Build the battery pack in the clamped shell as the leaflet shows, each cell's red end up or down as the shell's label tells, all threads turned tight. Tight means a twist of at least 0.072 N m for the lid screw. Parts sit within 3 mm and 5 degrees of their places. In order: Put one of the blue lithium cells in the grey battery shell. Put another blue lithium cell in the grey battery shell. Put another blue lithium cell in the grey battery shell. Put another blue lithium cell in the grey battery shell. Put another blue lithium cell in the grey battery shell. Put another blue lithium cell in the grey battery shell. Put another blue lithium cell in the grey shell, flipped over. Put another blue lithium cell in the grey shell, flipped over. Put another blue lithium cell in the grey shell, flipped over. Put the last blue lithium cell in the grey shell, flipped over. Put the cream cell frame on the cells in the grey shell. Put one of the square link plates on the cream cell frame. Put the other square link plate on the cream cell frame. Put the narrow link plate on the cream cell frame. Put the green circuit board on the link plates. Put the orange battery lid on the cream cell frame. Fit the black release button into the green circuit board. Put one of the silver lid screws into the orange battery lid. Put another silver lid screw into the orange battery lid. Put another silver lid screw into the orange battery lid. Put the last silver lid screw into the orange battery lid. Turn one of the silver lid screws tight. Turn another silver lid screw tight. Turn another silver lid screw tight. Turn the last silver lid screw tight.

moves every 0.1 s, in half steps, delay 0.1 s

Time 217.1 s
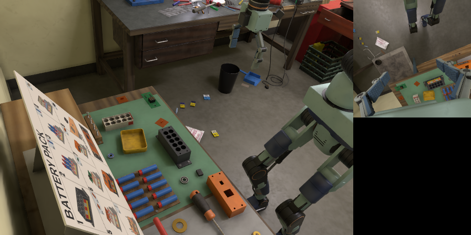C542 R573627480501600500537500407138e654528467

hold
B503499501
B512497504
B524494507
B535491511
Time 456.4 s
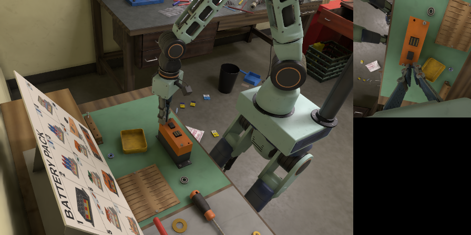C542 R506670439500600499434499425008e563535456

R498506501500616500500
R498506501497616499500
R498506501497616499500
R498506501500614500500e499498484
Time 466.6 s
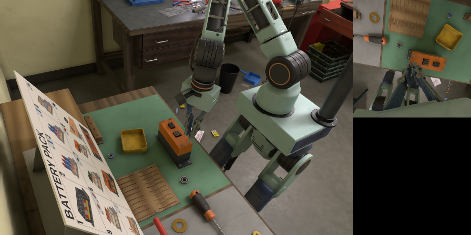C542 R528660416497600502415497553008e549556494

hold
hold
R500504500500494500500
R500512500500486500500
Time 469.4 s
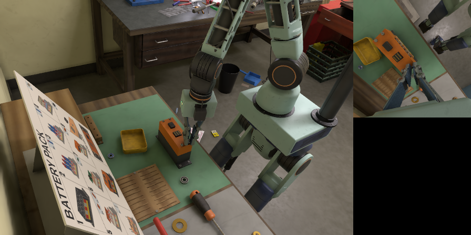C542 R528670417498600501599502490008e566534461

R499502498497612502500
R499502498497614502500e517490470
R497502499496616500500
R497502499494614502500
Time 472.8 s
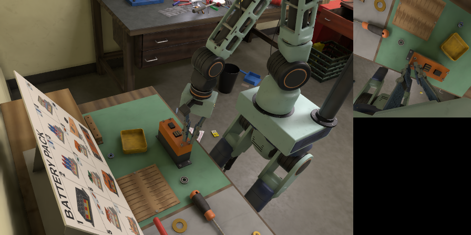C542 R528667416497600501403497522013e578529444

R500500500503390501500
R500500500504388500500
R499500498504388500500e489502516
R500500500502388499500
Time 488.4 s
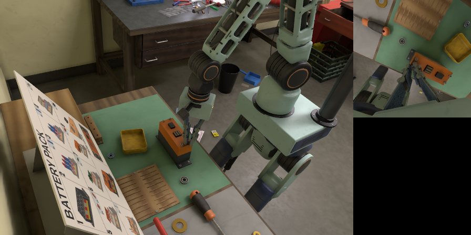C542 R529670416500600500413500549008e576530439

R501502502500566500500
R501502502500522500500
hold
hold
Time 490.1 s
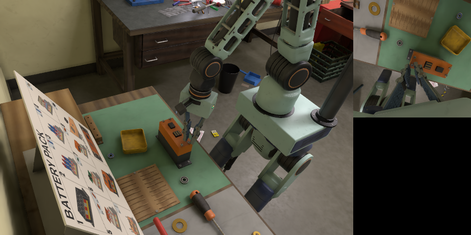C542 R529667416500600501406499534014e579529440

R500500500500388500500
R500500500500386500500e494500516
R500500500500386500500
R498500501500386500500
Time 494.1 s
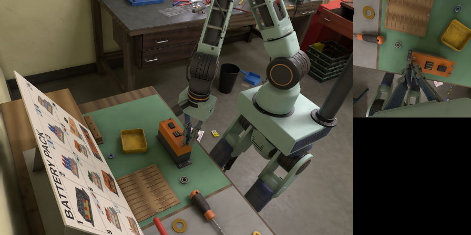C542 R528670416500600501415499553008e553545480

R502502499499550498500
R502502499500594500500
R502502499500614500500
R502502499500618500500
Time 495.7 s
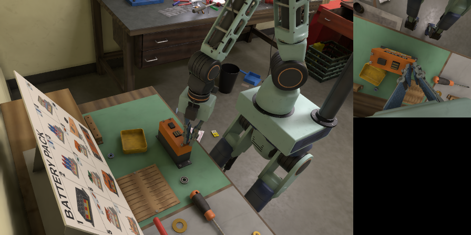C542 R529670416500600501579501438008e571531449

R501502497500618500500
R502502499500620500500
R502502499498622501500
R502502499498620501500
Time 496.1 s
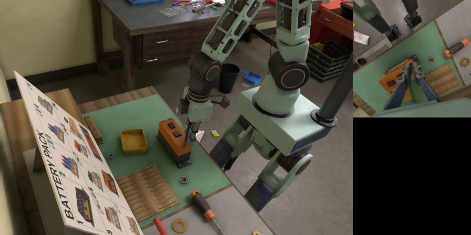C542 R529670416500600501501501400008e573530445

R502502499500618500500
R502502499500618500500
R502502499498618501500
R502502499498620501500e500500493
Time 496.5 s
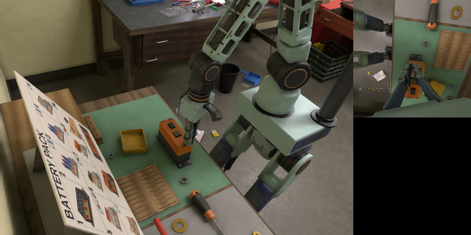C542 R529670416500600501423500436008e575530442

R502502499500618500500
R502502499499618498500
R503502501498618501500
R501504502500618500500
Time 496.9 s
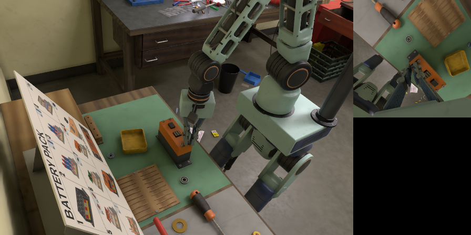C542 R529670416500600501402500519008e575530440

R503502501500620500500
R503502501500610500500
R503502501500568500500
R502502499500528500500
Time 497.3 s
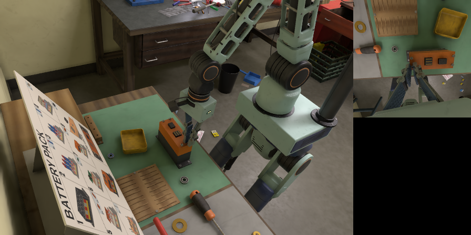C542 R529670416500600501440500580008e577530438

hold
R502502499
R502502499500498500510
R502502499500498500506
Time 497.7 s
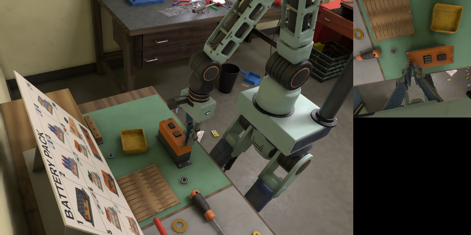C542 R529670416500600501442499582008e577530437

hold
hold
R500502500
R500492500
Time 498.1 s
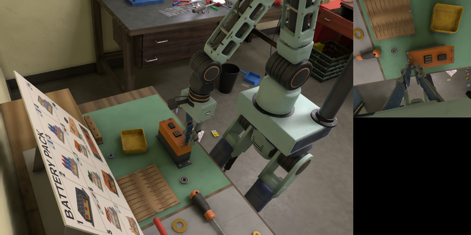C542 R529669416500600501442499581013e577530437

R500482500500492500500
R500484500500458500500
R497492499500422500500
R497498499502408499500
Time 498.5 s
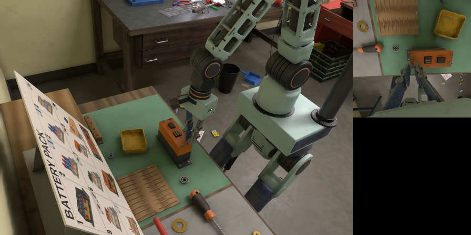C542 R529667416500600501420499560014e579529439

R498498501502404499500
R500500500499400498500
R500500500499408498500
R500500500500444500500
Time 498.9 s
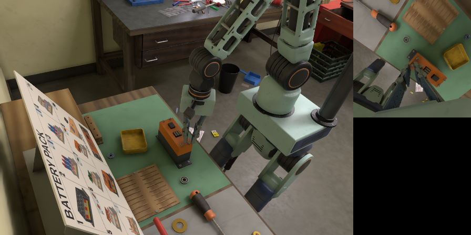C542 R529667416500600501400500501014e578529440

hold
R500500500500498500500
hold
hold
R500506500
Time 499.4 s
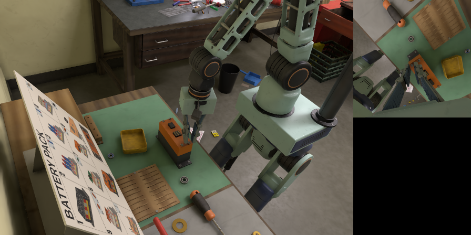C542 R529667416500600501401500485014e578529441

R503512501
R503516501
R500516500499500498486
hold
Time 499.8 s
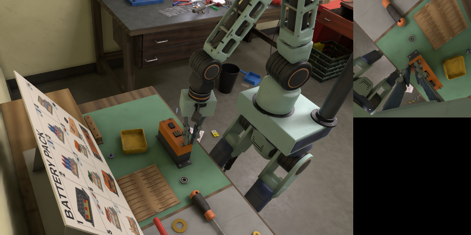C542 R529669416501600501401501485014e575530440

R500504500500500500500
hold
R503504501500506500500
R503504501500536500500e497502502
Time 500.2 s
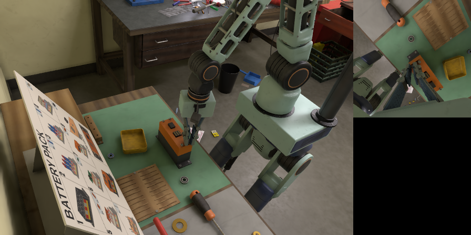C542 R529670416500600500401500486008e575530440

R503504501502568499500
R503504501502582499500
R503504501500586500500
R503504501500588500500
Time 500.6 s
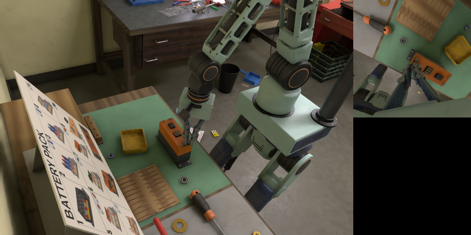C542 R529670416500600501408500540008e576530439

R503504501500582500500
R502504499500552500500
R502502499500522500500
hold
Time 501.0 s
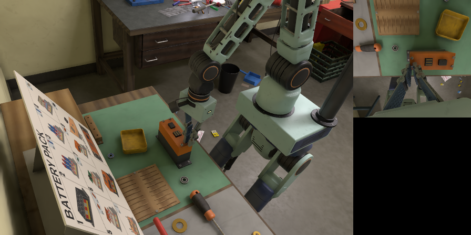C542 R529670416500600501431500572008e577530437

hold
R502502499499500498510
R502502499499500498506
hold
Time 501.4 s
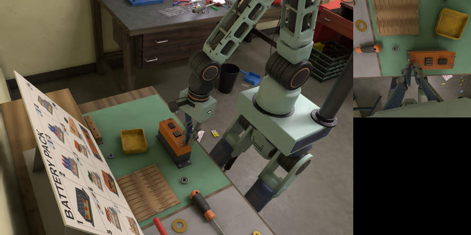C542 R529669416501600500431500572013e576530438

hold
hold
R500492500
R500482500500492500500
R499484498500452500500
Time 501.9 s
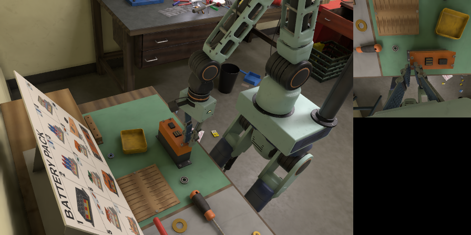C542 R529668416501600500431500572014e578529438

R497494499500408500500
R494500499500388500500
R496500498500386500500
R496500498500384500500
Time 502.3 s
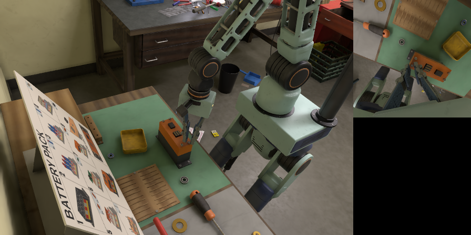C542 R528667416501600501401501514014e577529440

R496500498500382500500
R496500498500384500500
R496500498500384500500
R496500498499384498500
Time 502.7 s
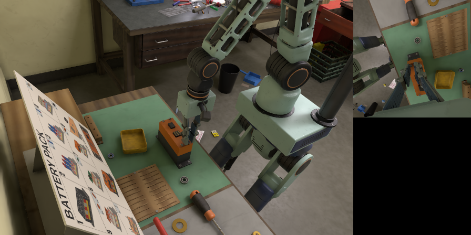C542 R527667415500600501426501432014e576530441

R496500498499386498500e489502516
R496500498500386500500
R496500498500382500500
R495500496500382500500
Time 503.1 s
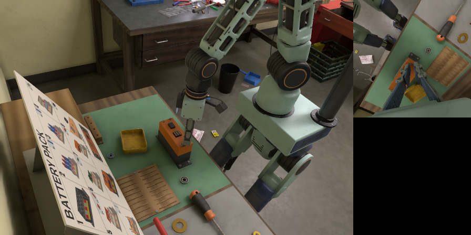C542 R526667415501600501503501400014e574530444

R496500498500384500500
R496500498500384500500
R496500498499382498500
R496500498499382498500
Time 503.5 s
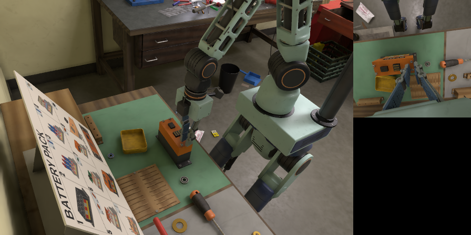C542 R526667414500600501571500430014e572530446

R496500498498384501500
R496498498498384501500e488504522
R496500498500384500500
R496500498500384500500
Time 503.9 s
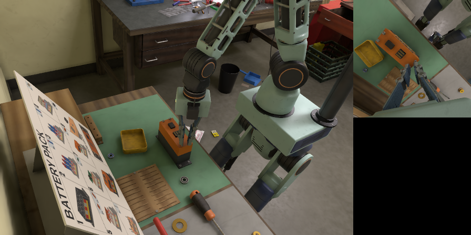C542 R525667414501600501598499520014e569532451

R496500498498382501500
R497500499498384501500
R497500499500384500500
R498500497500386500500
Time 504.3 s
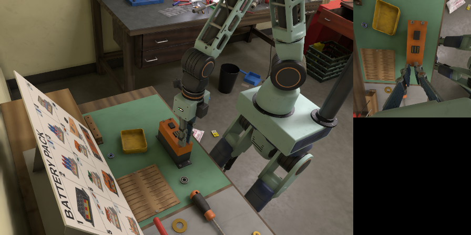C542 R524667414501600501547499588014e566533456

R495500496498386501500e475516539
R496500498498384501500
R494500499498382501500
R499500498500382500500e457536563
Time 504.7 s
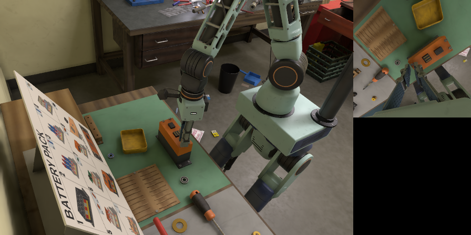C542 R523667413501600500463500593014e560537465

R499500498500394500500e439562591
R496500500498434501500e453554571
R496500500498476501500
hold
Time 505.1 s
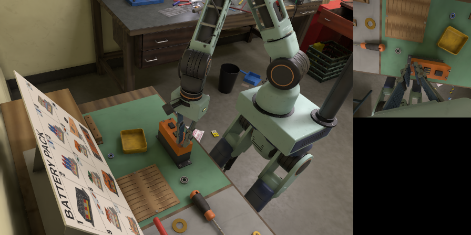C542 R522666413500600500416500554014e552546478

hold
R500504500502496499500e490510504
R501508497502490499500e483518511
R501514497500490500500e480522513
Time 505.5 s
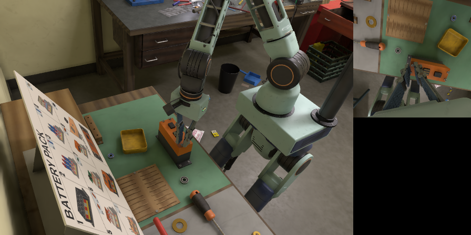C542 R522667413500600501414500551014e550548479

R500516500500494500486e481518512
R500510500e488512508
Re497504502
hold
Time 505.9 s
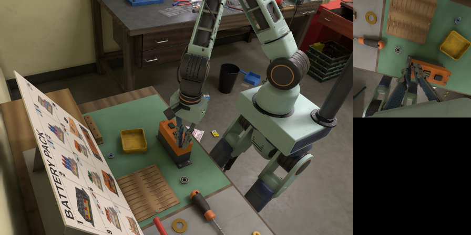C542 R522669413500600501412500548008e547550480

R502500499500506500500
R502500499500546500500
R503500498500590500500
R503500498500608500500
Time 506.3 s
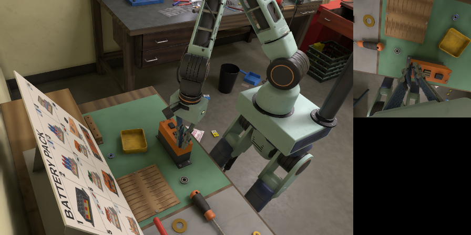C542 R522669413500600501425500567008e550547476

R503500498500614500500
R503500498500614500500
R502500496500614500500
R502500496500616500500
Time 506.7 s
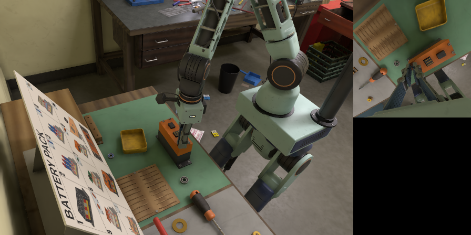C542 R522669413500600501500499600008e556539466

R502500496500612500500
R502500496499612498500
R502500496499614498500
R502500496500614500500
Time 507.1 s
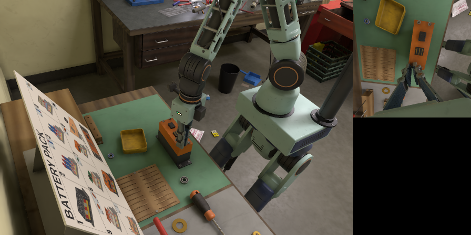C542 R522669413500600501575499566008e561535458

R502500496500614500500e512490471
R502500496500614500500
R501500494499612498500
R501500494499612498500
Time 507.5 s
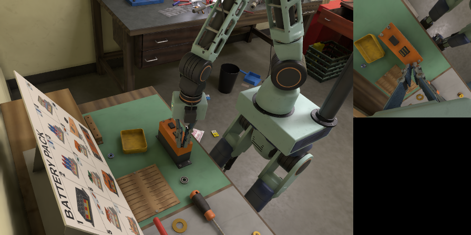C542 R522669413500600501599500488008e564533451

R501500494500614500500
R500500496500616500500
R501500497500612500500
R501500497498612501500
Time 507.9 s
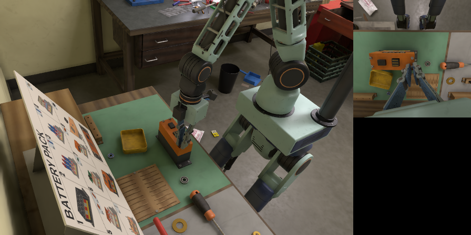C542 R523669413501600501556501417008e567532446

R501500497498612501500
R501500497500614500500e506500487
R501500497500616500500
R501500497500614500500
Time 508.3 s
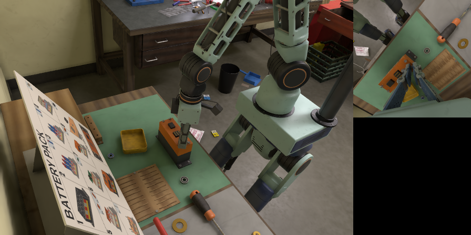C542 R523669413500600501476501403008e569532442

R501500497500612500500
R502500499500612500500
R502500499498614501500
R502500499500614500500
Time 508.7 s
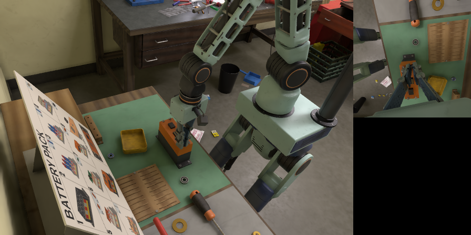C542 R523669412500600501411501455008e571532439

R502500499500612500500
R502500499500610500500
R502500499500614500500e504500491
R502500499500612500500
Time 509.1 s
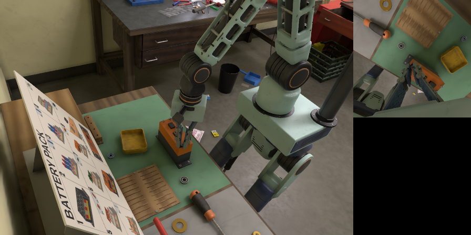C542 R522669412500600501407500536008e572532436

R503500501500604500500
R503500501500566500500
R502500499500524500500
hold
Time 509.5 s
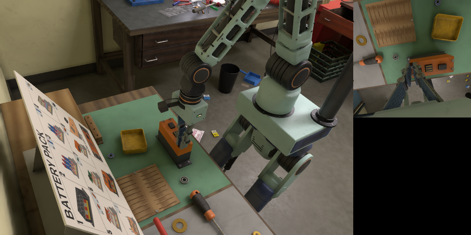C542 R522669412500600501444500583008e573532434

hold
R502500499500498500510
R502500499500498500506
hold
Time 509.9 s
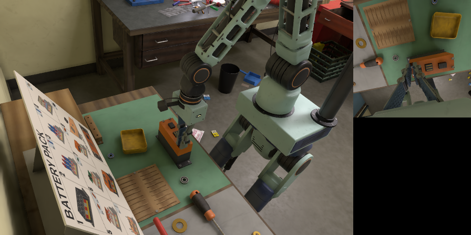C542 R523669412500600501445499584010e573531434

hold
R501498502
R501488502
R500480500500492500500
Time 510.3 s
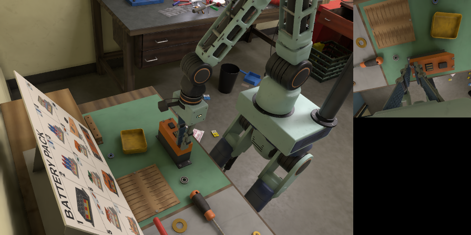C542 R523669412500600501445500583014e574531434

R499484498500450500500
R499494498502406499500
R500500500502386499500
R500502500499384498500
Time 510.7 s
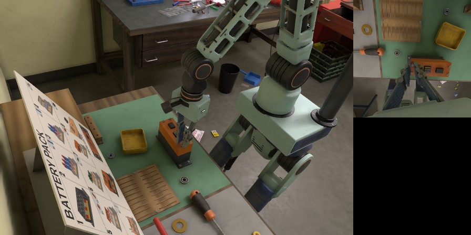C542 R523666412500600501413499549014e575531437

R501500502499384498500
R498500501500380500500
R500500500500384500500
R502500499500382500500
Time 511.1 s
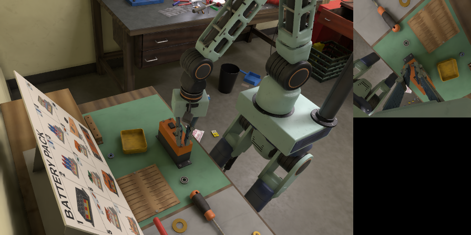C542 R523666412500600501407500464014e573531439

R500500500500382500500
R500500500500382500500
R500500500500382500500e489502519
R500500500500384500500
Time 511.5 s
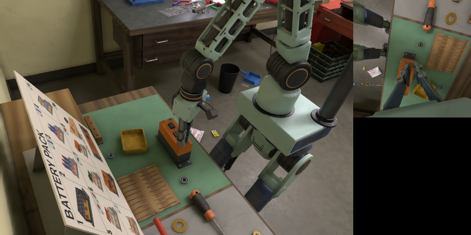C542 R523666412500600501469501405014e572531442

R498500501500382500500
R499500498502382499500
R499500498500384500500
R500500500500380500500
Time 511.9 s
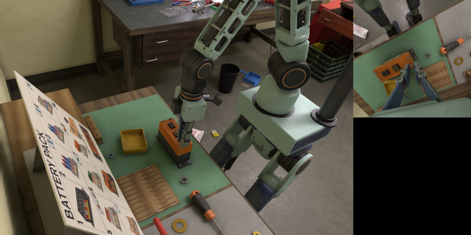C542 R523666412500600501554501416014e570531445

R501500502500382500500
R500500500500382500500
R500500500500382500500
R500500500500380500500
